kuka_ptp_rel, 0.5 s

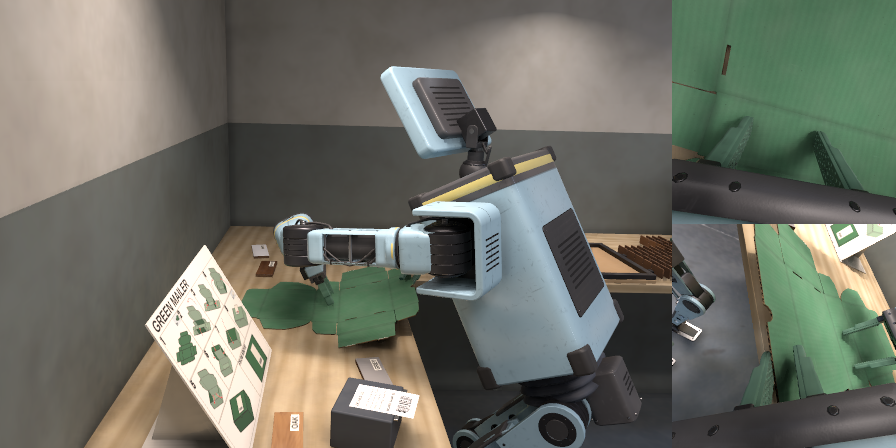R joints 79 70 -71 137 91 -39 95, 348 -122 69, 7 79 -61, 63 44 64, 23. L joints 112 14 -97 68 -67 80 -94, 525 25 18, -34 -26 -90, -60 80 0, 70. Torso joints 378. Base. Camera -368 1242 631, 56 -79 -25, -81 -59 3

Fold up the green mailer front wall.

R: PTP_REL {A1 13.88, A2 -9.80, A3 5.68, A4 -5.04, A5 6.83, A6 -11.00, A7 10.32}
R: GRIP(22.4)
L: PTP_REL {A1 -1.56, A2 -0.51, A3 1.59, A4 -3.86, A5 3.03, A6 2.23, A7 -3.46}
L: GRIP(70.0)
